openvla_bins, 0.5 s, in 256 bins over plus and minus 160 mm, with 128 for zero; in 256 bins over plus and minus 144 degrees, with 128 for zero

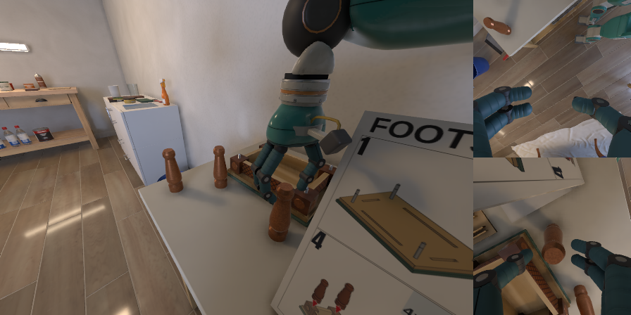R 89 54 287, 0 88 47, -95 15 -27, 52, tips 0 -35 146, 12 34 147, -12 34 147. L -302 -110 125, 0 88 47, 4 47 -88, 48, tips 0 33 130, 12 -32 131, -12 -32 130. Base. Head 0 28. Camera 1067, 0 -88 -47

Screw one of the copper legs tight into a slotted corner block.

128 129 128 128 128 128 83 128 132 128 128 124 128 128 124 128 128 128 128 128 128 128 98 128 128 128 128 128 128 128 128 128 128 128 128 128 128
